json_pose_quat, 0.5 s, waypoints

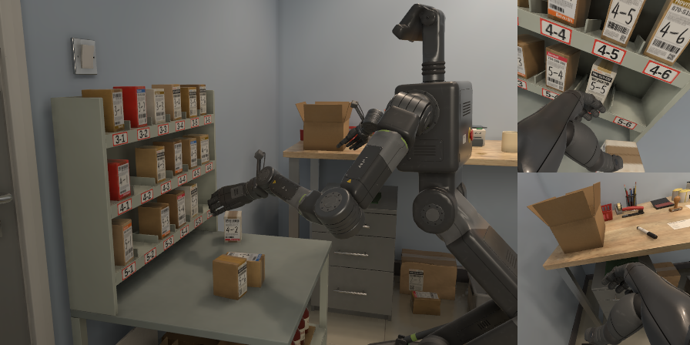R 449 -420 961, 77 0 -64, 0 -100 0, 75, tips 15 2 124, 21 92 125, 4 92 125, -13 92 122, -27 90 109. L 580 259 844, 57 -58 -58, -72 -70 -1, 75, tips 15 -1 125, 21 -91 125, 4 -91 125, -13 -92 121, -28 -93 108. Base. Camera -278 1477 1237, 51 -84 -19, -86 -52 -1
{"right": {"position": [0.449, -0.420, 0.961], "rotation": [0.001, 0.906, 0.001, 0.423], "gripper": 0.075, "thumb": [0.015, 0.002, 0.124], "index": [0.021, 0.092, 0.125], "middle": [0.004, 0.092, 0.125], "ring": [-0.013, 0.092, 0.122], "little": [-0.027, 0.090, 0.109]}, "left": {"position": [0.580, 0.259, 0.844], "rotation": [0.172, 0.818, -0.349, 0.424], "gripper": 0.075, "thumb": [0.015, -0.001, 0.125], "index": [0.021, -0.091, 0.125], "middle": [0.004, -0.091, 0.125], "ring": [-0.013, -0.092, 0.121], "little": [-0.028, -0.093, 0.108]}, "base": [0.000, 0.000, 0.000]}

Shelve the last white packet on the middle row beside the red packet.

{"right": {"little": [-0.028, 0.093, 0.107]}, "left": {"position": [0.573, 0.247, 0.836], "rotation": [0.223, 0.775, -0.446, 0.390], "middle": [0.004, -0.092, 0.125], "little": [-0.028, -0.094, 0.108]}}
